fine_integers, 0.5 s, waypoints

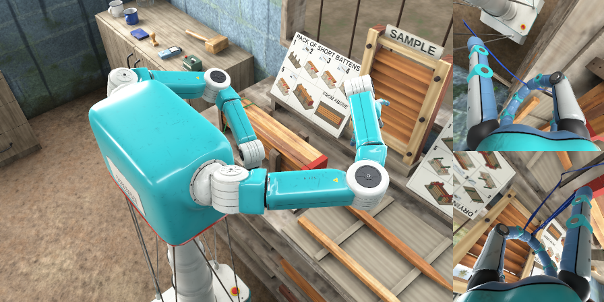R 587 -285 1220, 50 1 -87, -2 100 0, 0, tips 0 -4 111, 87 0 116, 0 7 111, -79 0 120. L 261 -95 950, 0 -1 -100, 25 97 -1, 0, tips 0 6 111, 84 0 118, 0 -5 110, -84 0 118. Base. Camera -320 -792 2093, 40 58 -71, 79 -62 -6
58703,-28550,122027,-233,26192,108,0,0,-421,11077,8658,0,11646,0,665,11086,-7873,0,11993,26127,-9495,95050,3986,31150,-150,0,0,616,11069,8448,0,11786,0,-465,10977,-8423,0,11802,0,0,0

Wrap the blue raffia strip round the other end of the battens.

58698,-28545,122033,-235,26193,111,51,0,-132,10858,8654,0,11654,0,187,10765,-7880,0,11987,26148,-9576,95113,3974,31143,-161,0,0,363,10895,8621,0,11636,0,-180,10791,-8599,0,11641,-1,0,-1
